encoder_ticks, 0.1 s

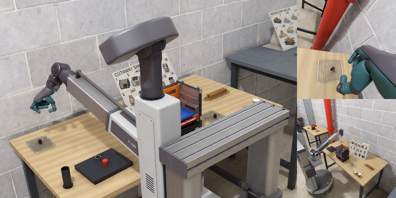R joints -7 107 270 25 -83 -46, 806 183 167, -2 -3 -100, 57 82 -4, 19, tips 17 21 105, 17 74 105, 6 36 87, -9 31 79, -18 32 70. Torso joints 448. Base. Camera -821 738 959, 74 -53 -41, -60 -80 -6
1967,3270,270,2335,1101,1528,19,17,21,105,17,74,105,6,36,87,-9,31,79,-18,32,70,448,0,0,2048

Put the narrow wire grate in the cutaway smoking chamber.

1958,3221,275,2345,1141,1487,19,17,21,105,17,74,106,6,36,86,-9,31,78,-18,32,71,448,0,0,2048
